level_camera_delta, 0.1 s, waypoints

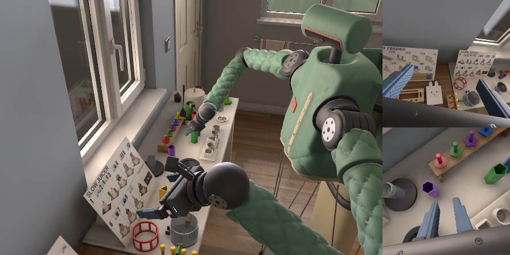R -7 1042 1542, -44 82 36, 62 -1 78, 24. L -73 574 593, -68 57 47, 50 -10 86, 110. Base. Camera 1230, 0 55 84, 100 -1 0

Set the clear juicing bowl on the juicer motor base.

R498503396499492499500 L500500500500500500500 B500501500
